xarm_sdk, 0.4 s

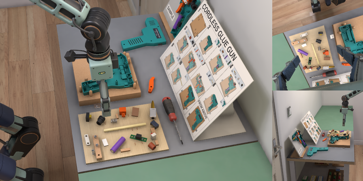R 450 -216 963, 3 0 -100, 4 100 0, 126. Base. Camera 338 -1027 1880, 17 66 -73, 97 -23 3
arm.set_servo_cartesian([450.4, -215.7, 963.5, 180.0, 2.0, 177.8])
arm.set_gripper_position(777)
base.move(0.0, 0.0, 0.0)

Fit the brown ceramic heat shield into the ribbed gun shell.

arm.set_servo_cartesian([510.4, -196.9, 920.4, 180.2, 15.5, 167.4])
arm.set_gripper_position(407)
base.move(0.1, 0.1, 0.0)
